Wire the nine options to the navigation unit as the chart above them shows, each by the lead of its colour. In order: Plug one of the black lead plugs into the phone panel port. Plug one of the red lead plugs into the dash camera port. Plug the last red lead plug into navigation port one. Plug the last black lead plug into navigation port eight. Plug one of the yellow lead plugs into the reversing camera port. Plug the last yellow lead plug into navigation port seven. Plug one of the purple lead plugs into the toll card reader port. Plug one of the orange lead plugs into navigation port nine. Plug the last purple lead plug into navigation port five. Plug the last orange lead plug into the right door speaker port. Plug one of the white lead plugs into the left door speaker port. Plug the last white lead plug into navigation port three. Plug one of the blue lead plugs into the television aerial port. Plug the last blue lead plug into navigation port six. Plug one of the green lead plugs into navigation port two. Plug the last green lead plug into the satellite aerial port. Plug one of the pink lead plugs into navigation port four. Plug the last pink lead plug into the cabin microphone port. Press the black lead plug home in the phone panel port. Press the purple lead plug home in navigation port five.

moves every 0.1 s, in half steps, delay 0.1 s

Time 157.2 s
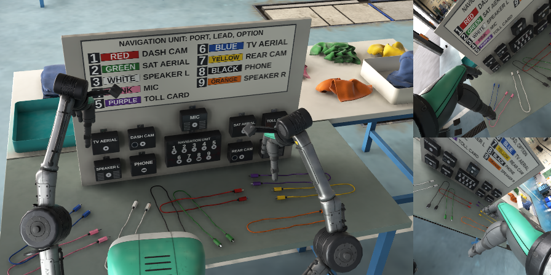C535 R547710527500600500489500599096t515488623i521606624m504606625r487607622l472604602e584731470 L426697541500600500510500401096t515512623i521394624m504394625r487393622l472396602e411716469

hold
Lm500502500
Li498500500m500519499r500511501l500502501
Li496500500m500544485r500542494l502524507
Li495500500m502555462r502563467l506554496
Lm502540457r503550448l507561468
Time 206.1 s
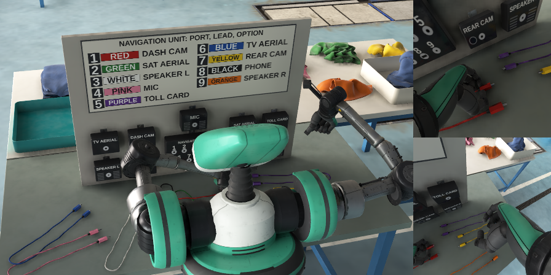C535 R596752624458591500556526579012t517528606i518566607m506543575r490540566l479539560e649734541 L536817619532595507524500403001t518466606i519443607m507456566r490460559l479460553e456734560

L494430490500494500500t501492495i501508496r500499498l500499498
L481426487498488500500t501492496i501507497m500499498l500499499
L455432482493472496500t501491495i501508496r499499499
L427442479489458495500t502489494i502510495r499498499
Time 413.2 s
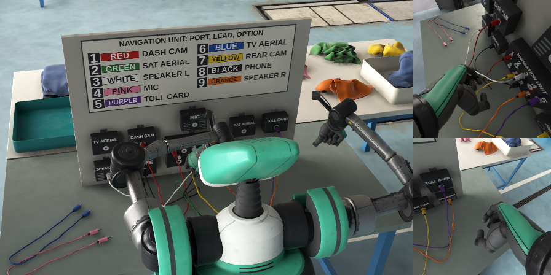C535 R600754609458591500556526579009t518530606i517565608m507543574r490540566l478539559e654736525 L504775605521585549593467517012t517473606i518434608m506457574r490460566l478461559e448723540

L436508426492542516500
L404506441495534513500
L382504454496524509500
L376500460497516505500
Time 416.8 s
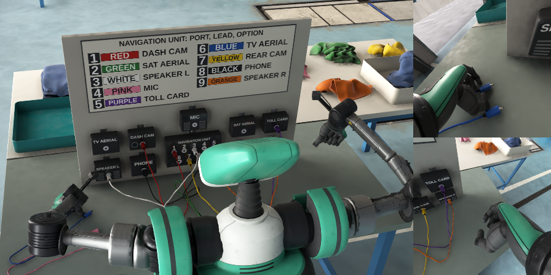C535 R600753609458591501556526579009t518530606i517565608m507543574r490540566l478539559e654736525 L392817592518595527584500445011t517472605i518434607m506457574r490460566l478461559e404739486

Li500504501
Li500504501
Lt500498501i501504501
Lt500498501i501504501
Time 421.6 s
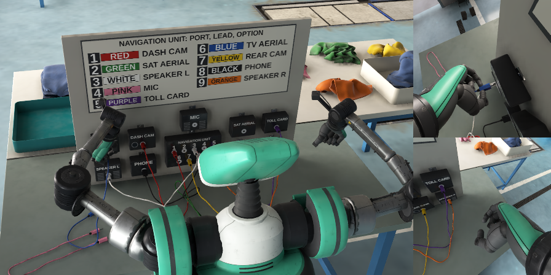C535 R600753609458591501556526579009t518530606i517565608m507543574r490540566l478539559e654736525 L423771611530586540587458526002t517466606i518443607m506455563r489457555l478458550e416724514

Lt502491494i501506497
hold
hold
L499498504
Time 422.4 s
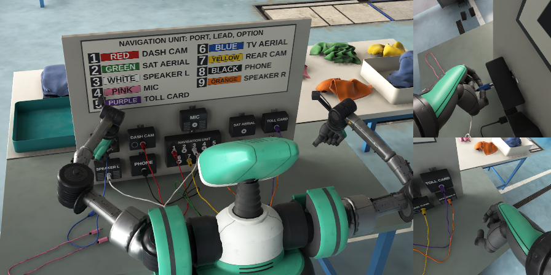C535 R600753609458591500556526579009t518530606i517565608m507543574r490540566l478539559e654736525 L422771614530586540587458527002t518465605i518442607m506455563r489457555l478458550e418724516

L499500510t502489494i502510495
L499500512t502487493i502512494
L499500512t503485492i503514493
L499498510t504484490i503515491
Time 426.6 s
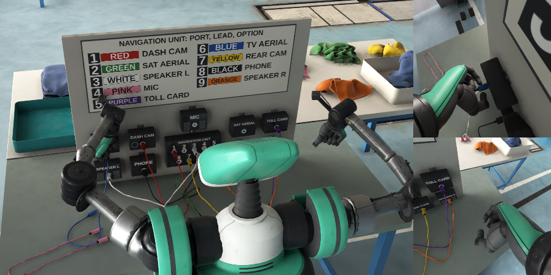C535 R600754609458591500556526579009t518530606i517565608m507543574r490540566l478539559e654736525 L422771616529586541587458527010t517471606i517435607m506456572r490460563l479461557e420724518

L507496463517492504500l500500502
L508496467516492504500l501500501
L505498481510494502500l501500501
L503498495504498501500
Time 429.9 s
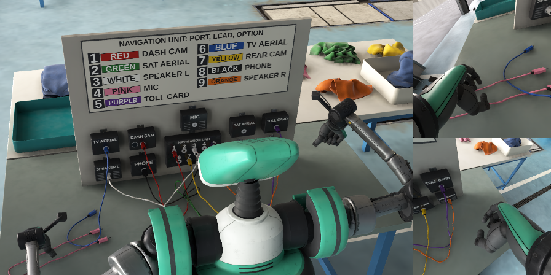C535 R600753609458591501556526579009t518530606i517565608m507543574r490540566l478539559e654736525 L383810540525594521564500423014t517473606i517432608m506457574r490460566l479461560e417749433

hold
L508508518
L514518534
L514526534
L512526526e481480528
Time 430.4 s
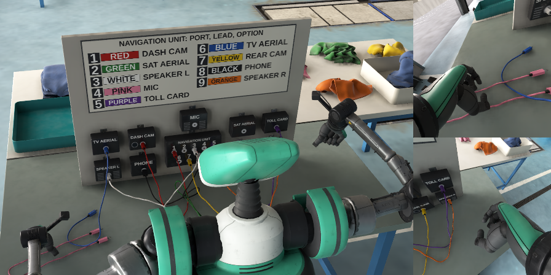C535 R600753609458591501556526579009t518530606i517565608m507543574r490540566l478539559e654736525 L384812544525594521564500423014t517473606i517432608m506457574r490460566l479461560e415748436

L509526513e486482521
L505524503e490486516
L500514498
L500508498
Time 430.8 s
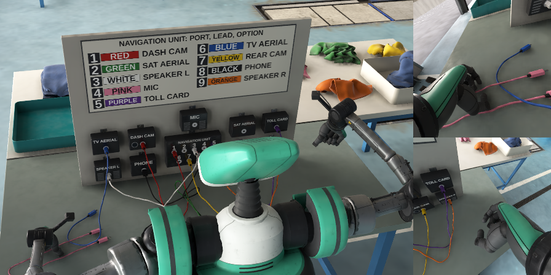C535 R600753609458591501556526579009t518530606i517565608m507543574r490540566l478539559e654736525 L386817548525594521564500423014t517473606i517433608m506457574r490460566l479461560e412745441

Lt500496501i500504501
hold
Li500505501
Lt500497500i501505500
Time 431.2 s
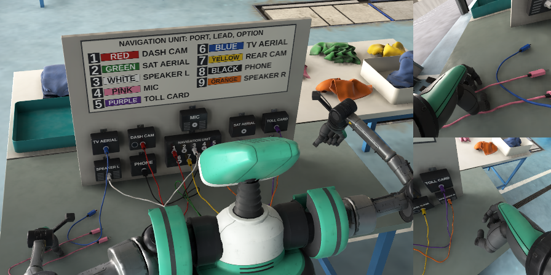C535 R600754609458591501556526579009t518530606i517565608m507543574r490540566l478539559e654736525 L386817548525594521564500423010t518471606i518435608m506457574r490460566l479461560e412744441

Li501505500
Li500505500
Lt499498501i500504501
Lt499497501i500504501
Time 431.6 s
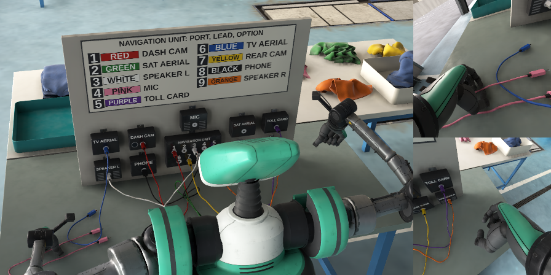C535 R600754609458591501556526579009t518530606i517565608m507543574r490540566l478539559e654736525 L386817548525594521564500423004t518468606i519441607m506457574r490460566l479461560e412744441

Lt499496501i500504501
Li500505500
Lt500497500i501505500
Lt500497500i501505499
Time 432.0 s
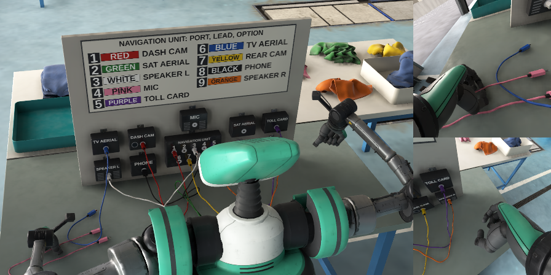C535 R601753609458591501556526579009t518530606i517565608m507543574r490540566l478539559e654736525 L386817548525594521564501423000t518464606i519446608m506457574r490460566l479461560e412744441

Li501504499
Lt499497500i500504499
Lt499501500i499500500
Lt500493497i501507496m500500499r500500499l500500499
Lt501485492i503514491m500500497r500500497l500500497
Lt502480487i504518486
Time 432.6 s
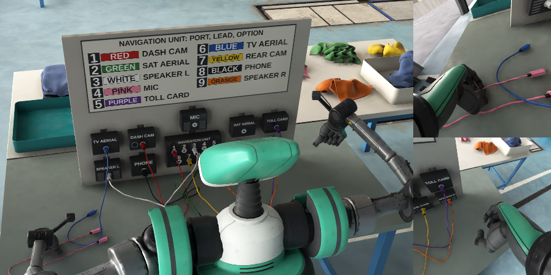C535 R600754609458591501556526579009t518530606i517565608m507543574r490540566l478539559e654736525 L386817548525594521564500423000t518463606i519449607m506457574r490460566l479461559e412744441

L497500497t502481488i504517487m500500497r500500497l501500497
L488488499500498500500t502481488i504517487m500500497r500500497l501499498
L475474500500494500500m500500497l501499498
L468464498500488500500t501485491i503514491m500500497r500500497l500500498
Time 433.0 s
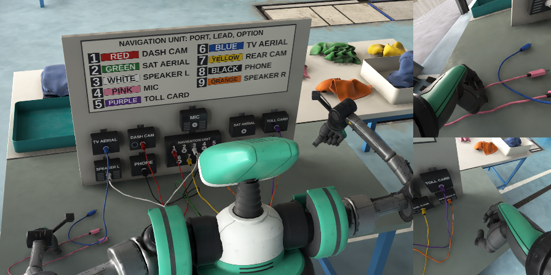C535 R600754609458591500556526579009t518530606i517565608m507543574r490540566l478539559e654736525 L385817547525594521564500424000t519460605i520451606m507457570r490460562l479460556e412744441

L459462498500484500500t500489494i502510494m500500497l500500498
L455464497500482500500t500491496i502508495m500500497r500499497l500500498
L451472498500480500500m500500497r500499497l500499498
L449480497500480502500l500499498e499504506
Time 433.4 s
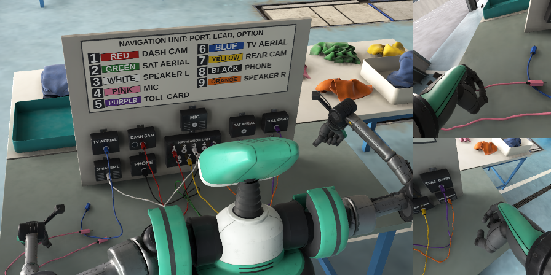C535 R600753609458591501556526579009t518530606i517565608m507543574r490540566l478539559e654736525 L377809547523594524572500431000t519461606i520451607m507456566r490460559l479460553e412744441

L445490496500478502500i502509494m500499498r500499498
L445500498500476500500l500499499
L447508497498478500500t500490495m500499499r500498499
L449514497500480502500
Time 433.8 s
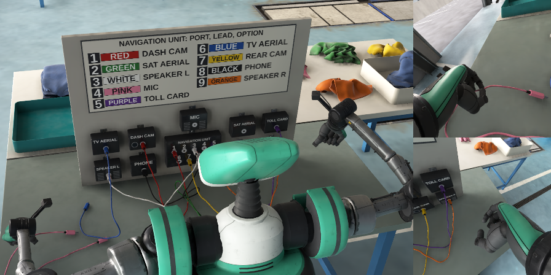C535 R600753609458591501556526579009t518530606i517565608m507543574r490540566l478539559e654736525 L365807547519594527582500443000t519461606i520451607m507456563r490458556l478458551e411744443

L459522498500484502500
L474530497
L486534499
L490536499
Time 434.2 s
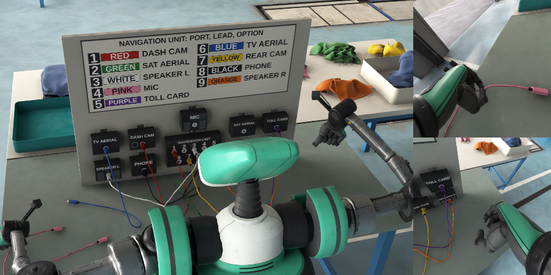C535 R600753609458591501556526579009t518530606i517565608m507543574r490540566l478539559e654736525 L357811546516595528588500452000t519461606i520451607m507455563r490457556l478458551e409743448

L492526500
L498512500
L500502498500498500500
hold
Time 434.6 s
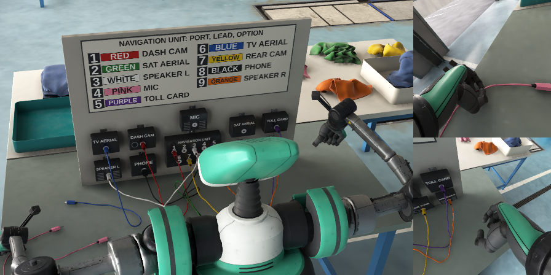C535 R600753609458591500556526579009t518530606i517565608m507543574r490540566l478539559e654736525 L355817546515595528588500452000t519461606i520451607m507455563r490457556l478458551e408742450

hold
hold
L500502500
L500504500r499500500
Lt500495497i501503497m500500502r499501502l500501501
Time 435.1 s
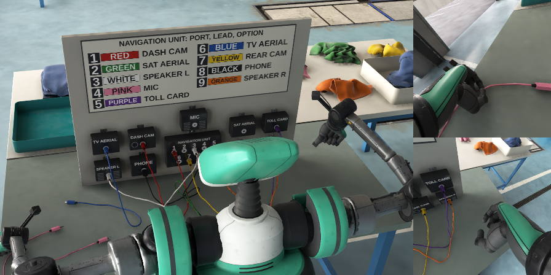C535 R600753609458591500556526579009t518530606i517565608m507543574r490540566l478539559e654736525 L355817546515595529588500453000t519461606i520451607m507455563r490457556l478458551e408742450

L500502500t499504500i499491500m500500505r500502507l501502505
Lt499511501i498484500m500502508r500502506l501503506
Lt499513502i498484501m499501509r500501507l501502506
Lt499512502i498487500r500501505l500501504
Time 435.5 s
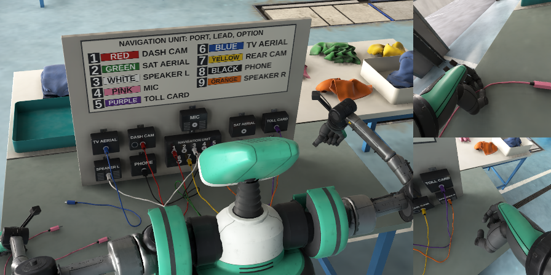C535 R600753609458591500556526579009t518530606i517565608m507543574r490540566l478539559e654736525 L355817546515595529588500453003t518466606i518439607m507457569r490459562l479461556e408742450

Lt499509501i498492500r500500502l500500502
Li499498500m500500501r500500501l500500501
L500500500t499505501i500502501
L500486500t500497499i501504499
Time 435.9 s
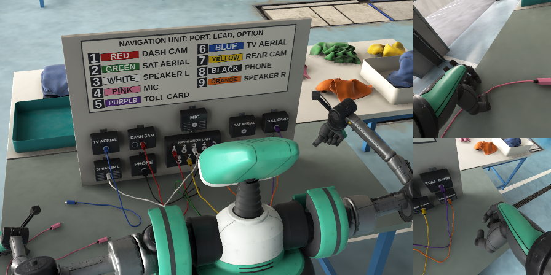C535 R600754609458591500556526579009t518530606i517565608m507543574r490540566l478539559e654736525 L355817546515595529588500453017t518475606i517430607m506457574r490460565l478461559e408742450

L500472500t501488496i502510496m500500497r500500497l501499498
L500464500t502481493i503514493e508508484
L500466500t501486495i502511495m500500497r500500497l501499497
L500480500t499508503i499497503m500500503r500500503l500500502
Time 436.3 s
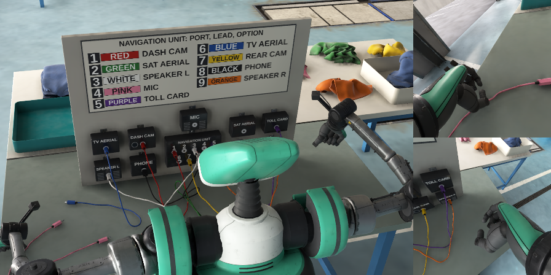C535 R600753609458591500556526579009t518530606i517565608m507543574r490540566l478539559e654736525 L355811546515595529588500453000t519462602i520443602m506457571r490460563l479460557e408743448

L500494500i497489506m500500502r500500502l500500502
Li498490505m500500502r500500502
Lm500500501r500500501l500500501
L500494500t500502501i500498500
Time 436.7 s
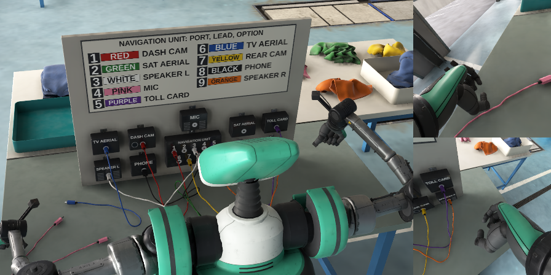C535 R600753609458591500556526579009t518530606i517565608m507543574r490540566l478539559e654736525 L355810546515595528588500453012t517472606i517434608m506457573r490460565l479460559e409743448

L500472500
L502448500
L505430505500502500500
L513426514500506500500
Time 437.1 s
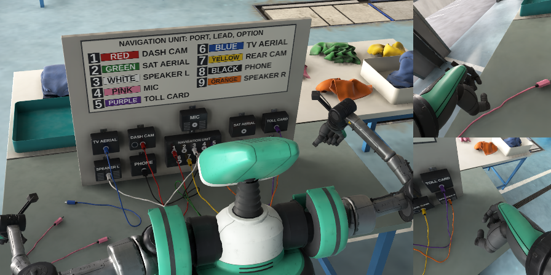C535 R600753609458591500556526579009t518530606i517565608m507543574r490540566l478539559e654736525 L355803546515595528588500453014t518473607i517433607m506457574r490460566l479461560e409743446

L537442534500516500500
L562466555500526498500
L579488570500532498500
L584500575500534500500
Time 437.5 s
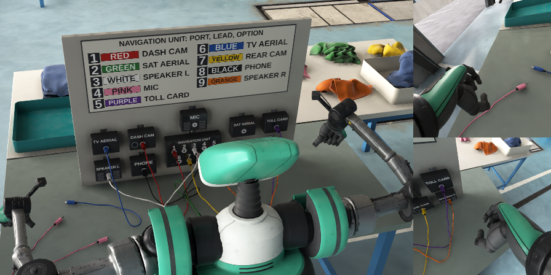C535 R600753609458591501556526579009t518530606i517565608m507543574r490540566l478539559e654736525 L365792555519595526581500441014t518473607i517433607m506457574r490460566l479461560e409742447

L588504578500536500500
L588506576500536500500
L586506575500536498500
L582510574500534498500
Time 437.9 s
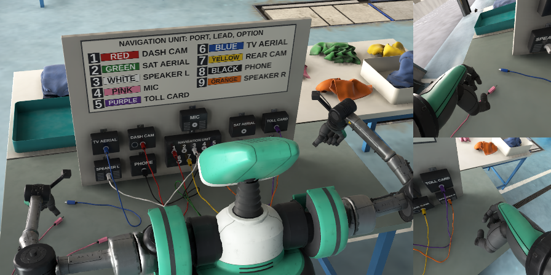C535 R600753609458591501556526579009t518530606i517565608m507543574r490540566l478539559e654736525 L384793571525595520563500422014t518473607i517433607m506457574r490460566l479461560e406739457

L568522573502528500500
L548538570502520500500e492484574
L521552563500512500500e499488576
L498554555e502496573
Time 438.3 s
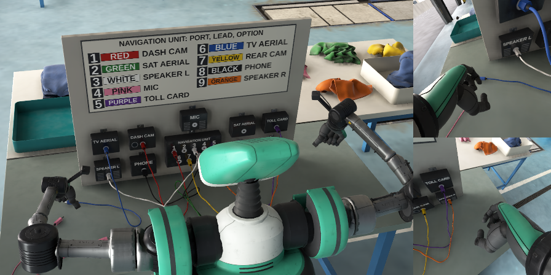C535 R600754609458591501556526579009t518530606i517565608m507543574r490540566l478539559e654736525 L397799586529595515547500412014t518474607i517433607m506457574r490460566l479461560e404737472

L492556541e505502561
L490542531e505506545
L492522516
hold
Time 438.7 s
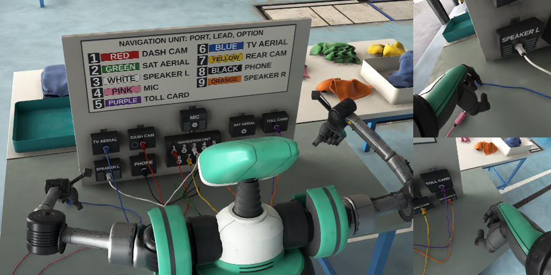C535 R600753609458591501556526579009t518530606i517565608m507543574r490540566l478539559e654735525 L396809594529595515546499411014t518474607i517433607m506457574r490460566l479461560e404736485

L498498500502500500500
hold
hold
L511508515
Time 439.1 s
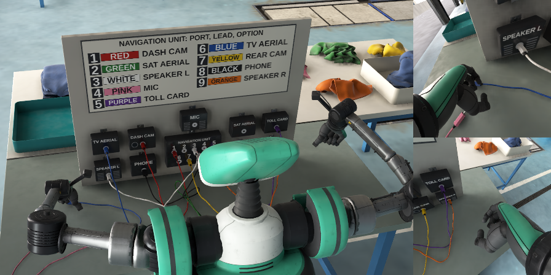C535 R600753609458591501556526579009t518530606i517565608m507543574r490540566l478539559e654736525 L395810595529594515546500411014t518474607i517433607m506457574r490460566l479461560e404737486

L523518531
L525524531
L519526523
L510526511
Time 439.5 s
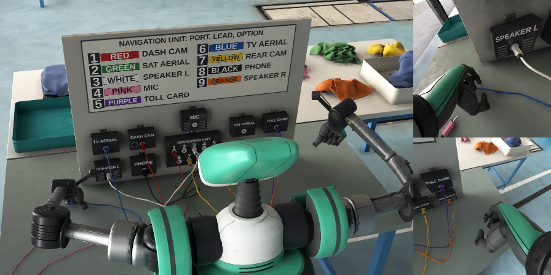C535 R600754609458591500556526579009t518530606i517565608m507543574r490540566l478539559e654736525 L399814600529594515546500411014t518474607i517433607m506457574r490460566l479461560e405737491

L503524503
L499516498
hold
Lt500495500i500505500
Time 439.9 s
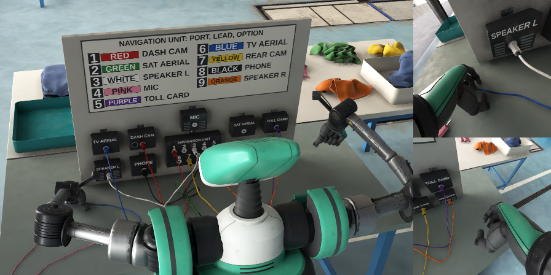C535 R601753609458591501556526579009t518530606i517565608m507543574r490540566l478539559e654736525 L400816601528595516546501411014t518474607i517433607m506457574r490460566l479461560e406739494

hold
Li500505500
Lt500498500i501505500
Li501505500
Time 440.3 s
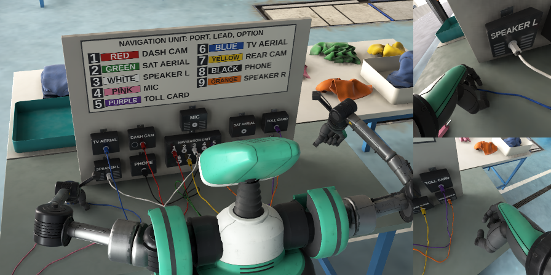C535 R601754609458591501556526579009t518530606i517565608m507543574r490540566l478539559e654736525 L400816601528595516546502411007t518469607i518437608m506457574r490460566l479461560e406739494

Lt500498500i501505500
Lt500497500i500505500
Lt500497500i500505500
Lt500497500i500505500
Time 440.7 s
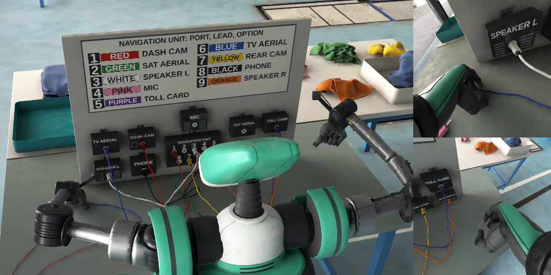C535 R601754609458591501556526579009t518530606i517565608m507543574r490540566l478539559e654736525 L400816601528595516546502411001t517466607i519444608m506457574r490460566l479461560e406739494

Lt500497500i501505500
Lt500497499i501505499
Lt500496500i501505499
Lt500495499
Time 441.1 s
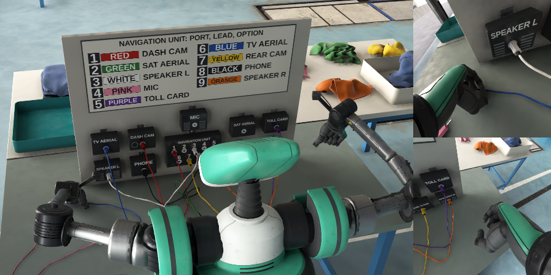C535 R601753609458591501556526579009t518530606i517565608m507543574r490540566l478539559e654736525 L400816601528595516546502411000t518463607i519449608m506457574r490460566l479461560e406739494

Li500504498
Lt500499499i500501499
Lt501491494i502508494m500500499r500500499l500500499
Lt502483489i503515488m500500497r500500497l500500497
Lt503478485i505519484l501500497
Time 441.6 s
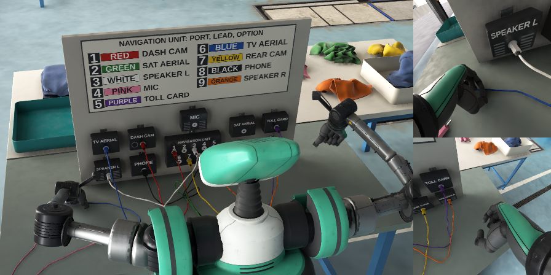C535 R601753609458591501556526579009t518530606i517565608m507543574r490540566l478539559e654736525 L400816601528595516546502411000t518462607i519449608m506457573r490460565l478460559e406739494

L505510489m500500497r500500497
L510506478m500500497r500500497l501499498
L518504463m500500497l501500498
L525504449m500500497r500500497l500500498
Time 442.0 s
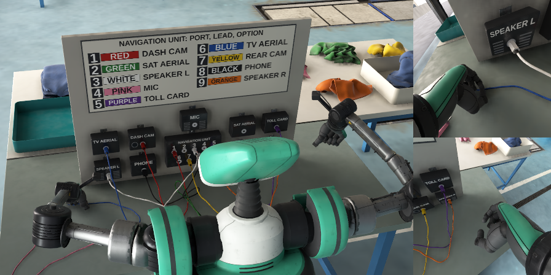C535 R600754609458591500556526579009t518530606i517565608m507543574r490540566l478539559e654736525 L401816599528595516546501411000t518462607i519449608m506457569r490460562l479460556e406738492

L529502441m500500497r500499497l500500498
L530502439m500500497l500500498
L530502439m500500497r500499497l500499498
L530502439r500499498l500499498
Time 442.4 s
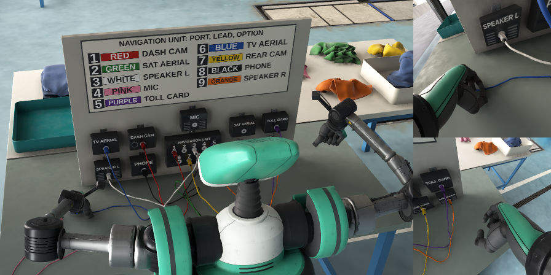C535 R600753609458591500556526579009t518530606i517565608m507543574r490540566l478539559e654736525 L407816587528595516547501411000t518462607i519449608m506457566r490459559l479460553e404738481

L529502441m500499498r500499498
L529502441r500499499l500499499
L528502445m500499499r500499499
L524502453r500498499
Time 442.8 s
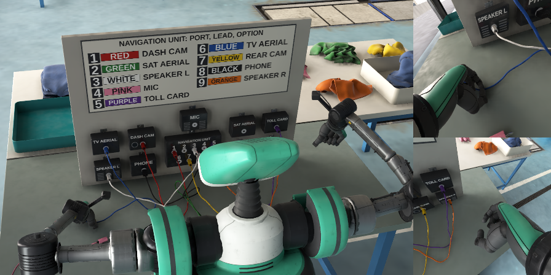C535 R600753609458591500556526579009t518530606i517565608m507543574r490540566l478539559e654736525 L413817575529595516547500412000t518462607i519449608m506456563r490458556l478459551e404739468

L517502467t503481487i504516487r500499500
L508502484t501493495i501504494m500500502r500501504l501501503
L503502497t500506499i499489499m500501507r500503509l501503505
Lt499512500i498484500r500501506l500502504
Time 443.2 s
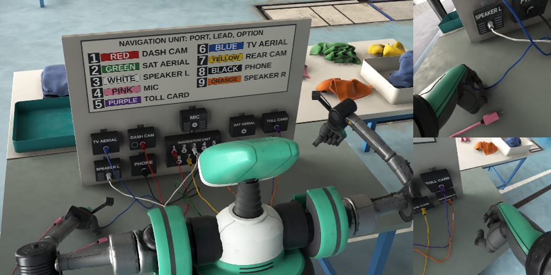C535 R600753609458591501556526579009t518530606i517565608m507543574r490540566l478539559e654736525 L416817569529595515547500411000t518461606i519448607m506455564r490458558l478459553e405740461

Lt500515501i498483501r500501504
Lt500509501i499491501m500500503r500500504l500500502
Lt500502500i500498500m500500504
Lm500500505r499500504
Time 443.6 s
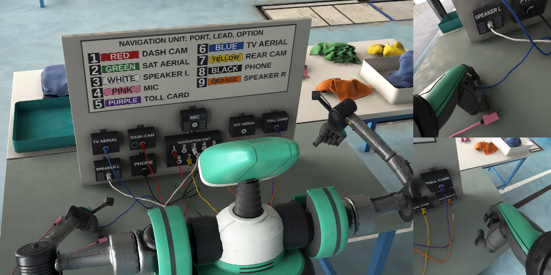C535 R600753609458591501556526579009t518530606i517565608m507543574r490540566l478539559e654736525 L416817569529595515546500411016t518475607i517431608m506457571r490460565l478461557e405740461

L500490500m500499505l501500502
L500470500m500499504
L500452500500500500500m500500501r500499500
L502448500m500500499r501500499l500500501
